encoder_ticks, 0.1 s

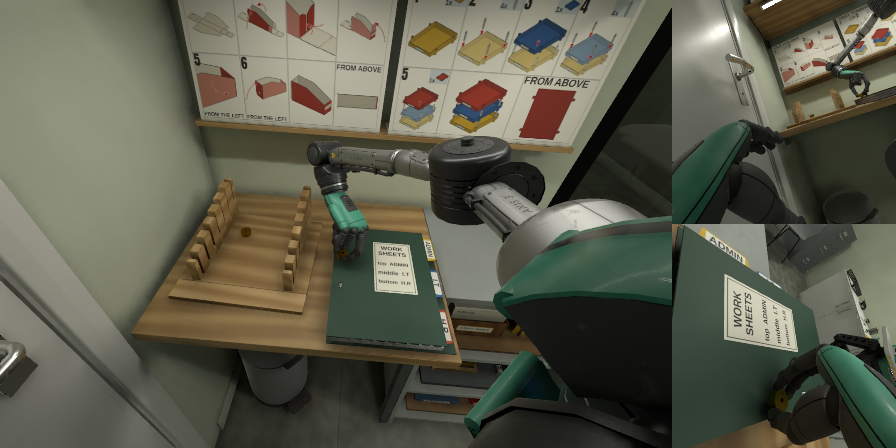R joints 82 44 -97 48 -74 111 -11, 460 -378 869, -6 31 -95, -99 -17 0, 17, tips 16 32 124, 23 64 126, 7 63 125, -10 43 56, -22 41 51. L joints -48 14 15 105 133 -62 -110, 218 199 780, 44 -68 -59, -62 25 -75, 96, tips 15 12 123, 21 -106 124, 4 -106 125, -13 -107 122, -28 -104 102. Torso joints 290. Base. Head -38 36. Camera 103 -54 1355, 59 -49 -64, -61 -79 5
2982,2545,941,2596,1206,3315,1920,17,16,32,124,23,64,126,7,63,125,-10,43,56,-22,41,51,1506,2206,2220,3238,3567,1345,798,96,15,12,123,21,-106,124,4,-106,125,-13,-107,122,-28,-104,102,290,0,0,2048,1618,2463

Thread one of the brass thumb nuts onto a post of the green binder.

2958,2636,981,2639,1365,3225,2189,2,18,54,117,21,51,122,6,51,120,-10,44,55,-21,41,51,1504,2206,2221,3244,3567,1346,800,96,15,12,123,21,-106,124,4,-106,125,-13,-107,122,-28,-104,102,288,0,0,2048,1619,2463
